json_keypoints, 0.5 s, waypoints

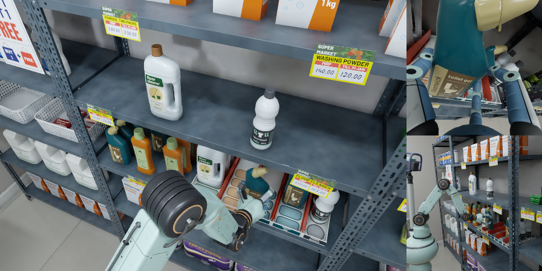R 580 -227 201, 95 -18 -26, -18 -98 2, 73, tips 0 -81 144, 17 19 147, -20 18 147. Base. Camera -69 -287 1071, 66 30 -69, 41 -91 0
{"arm": {"points": [466.7, -205.6, 231.9, 588.9, -181.7, 199.5, 571.9, -273.2, 201.6], "thumb": [0.0, -81.4, 144.3], "index": [17.0, 18.6, 147.0], "middle": [-19.8, 18.5, 146.8]}, "base": [0.0, 0.0, 0.000]}

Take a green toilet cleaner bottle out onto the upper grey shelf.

{"arm": {"points": [416.1, -165.0, 310.2, 537.2, -149.0, 278.2, 522.0, -226.0, 278.5], "thumb": [0.0, -53.9, 150.5], "index": [13.2, 0.5, 141.9], "middle": [-14.0, -1.8, 140.6]}}
